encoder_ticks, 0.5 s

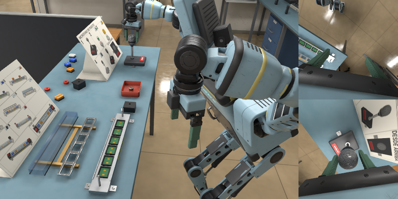R joints 45 115 -20 65 -66 94 -87, 325 -744 1022, 1 -1 -100, 82 -57 2, 63. L joints 16 136 41 90 -45 103 -151, 440 345 1175, 0 0 -100, 0 100 0, 110. Torso joints 325. Base. Camera 679 820 1604, -25 -80 -55, -96 28 1
2563,3354,1820,2783,1299,3118,1063,63,2229,3595,2516,3071,1536,3218,330,110,325,0,0,2048

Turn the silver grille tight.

2596,3316,1855,2781,1239,3159,467,63,2230,3595,2516,3072,1535,3218,331,110,325,0,0,2048
